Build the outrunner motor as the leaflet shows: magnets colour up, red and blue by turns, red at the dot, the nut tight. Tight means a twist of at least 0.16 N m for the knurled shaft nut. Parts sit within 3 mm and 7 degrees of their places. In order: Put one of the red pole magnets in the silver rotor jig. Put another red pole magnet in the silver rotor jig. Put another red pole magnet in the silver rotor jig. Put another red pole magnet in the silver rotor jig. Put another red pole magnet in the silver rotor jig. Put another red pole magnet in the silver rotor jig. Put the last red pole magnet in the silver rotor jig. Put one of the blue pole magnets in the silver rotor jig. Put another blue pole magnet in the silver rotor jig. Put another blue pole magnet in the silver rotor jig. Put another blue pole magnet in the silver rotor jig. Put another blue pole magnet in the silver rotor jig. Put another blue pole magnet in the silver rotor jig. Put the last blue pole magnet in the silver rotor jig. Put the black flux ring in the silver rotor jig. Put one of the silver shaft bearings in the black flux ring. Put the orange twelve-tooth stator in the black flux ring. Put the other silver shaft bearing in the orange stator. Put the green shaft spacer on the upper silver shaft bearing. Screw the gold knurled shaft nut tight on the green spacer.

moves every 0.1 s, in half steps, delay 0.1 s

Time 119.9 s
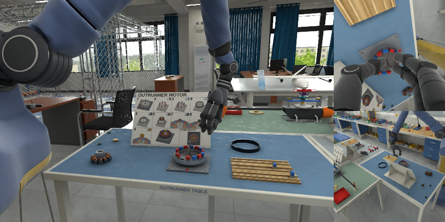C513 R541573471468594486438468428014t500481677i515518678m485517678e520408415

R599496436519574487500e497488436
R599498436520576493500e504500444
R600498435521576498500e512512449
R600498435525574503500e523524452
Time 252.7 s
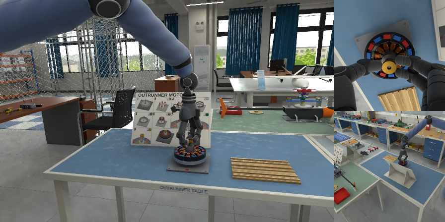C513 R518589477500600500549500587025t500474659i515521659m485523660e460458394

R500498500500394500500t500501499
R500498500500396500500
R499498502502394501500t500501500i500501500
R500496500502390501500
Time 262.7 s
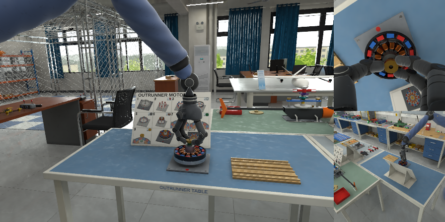C513 R519589477500600500430500571018t500479658i515520659m485520660e455444403

R498498503500546500500e515538496
R498496503500546500500
R498496503500546500500
R496498505500546500500
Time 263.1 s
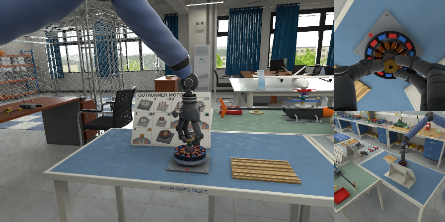C513 R519589477500600501455500589018t500479658i515520659m485519659e457449399

R496496505497546500500
R496496505497548500500
R496498505500548500500
R496496505500546500500
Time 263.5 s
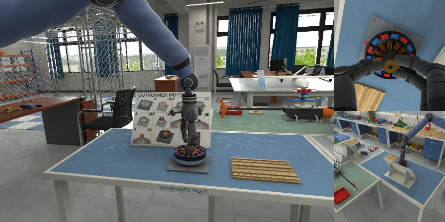C513 R519589477500600500493500600018t500479658i515519659m485519659e458453397

R496496505500546500500
R496496505498548499500
R498496503498548499500
R499496504500546500500
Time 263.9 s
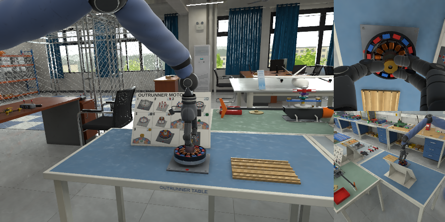C513 R518589477500600500528500596016t500479658i515518658m485518659e459457394

R499496504500546500500i500497499
R499496504500538500500
R499496504500526500500
R499496504500518500500
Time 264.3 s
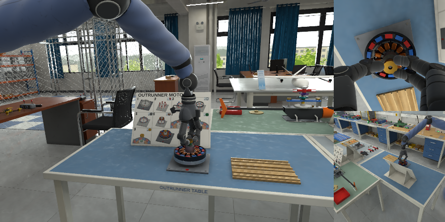C513 R518589477500600500556500583016t500479658i515517658m485518659e460460392

R499496504500516500500
R497498500500494500500
hold
hold
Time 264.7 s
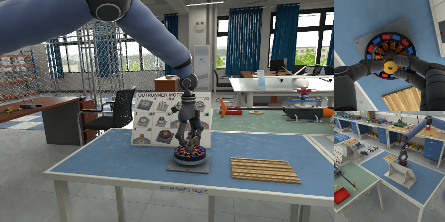C513 R518589477500600501564499577016t500479658i515517658m485519659e460461391

R499496502
hold
Rt500505498i500498499m500497499
Rt500500499i500499500m500499500
R499494502497500500500t500499500i500502500m500501500
Rt500497500i500503500m500503500
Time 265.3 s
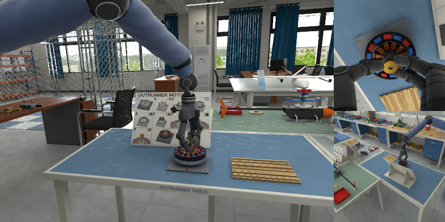C513 R518589477500600501560500580018t500478658i515518659m485519660e460461391

R497488500t500497500i500504500m500504500
R497478500t500493500i500509500m500509500
R497462500t500488502i500512501m500511500
R497442500t500491502
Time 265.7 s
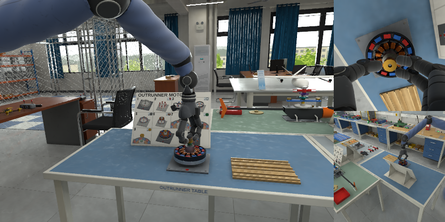C513 R518586477500600500560500580030t500473658i515525659m485526660e460459392

R498426499t500495501i500506501
R498416499
R497414500t500500499e487460511
R497418500e482444521
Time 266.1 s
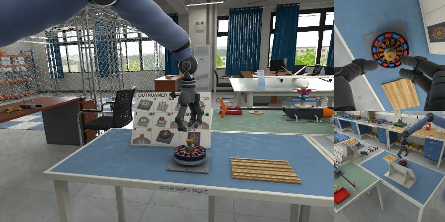C513 R518571477500600500560500580045t500465659i515532660m485532660e458453390

R497432500e485454524
R497452500e491476518
R499474502
R500488500
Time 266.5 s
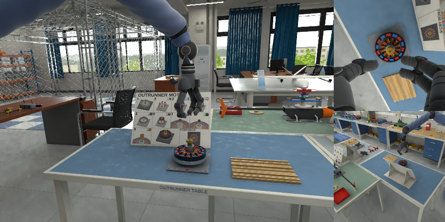C513 R518559477500600500560500580045t500465659i515532660m485532660e454442391

hold
hold
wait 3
R496498502
hold
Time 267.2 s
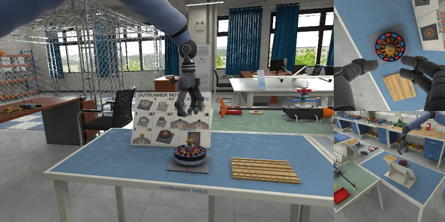C513 R518558477500600500560501580045t500465659i515532660m485532660e454441391

hold
hold
hold
hold
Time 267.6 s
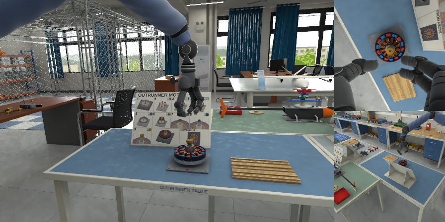C513 R518558477500600500560501580045t500465659i515532660m485532660e454441391

hold
hold
hold
hold
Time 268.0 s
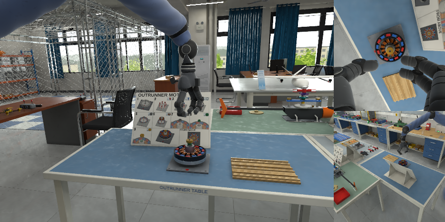C513 R518558477500600500560501580045t500465659i515532660m485532660e454441391

done
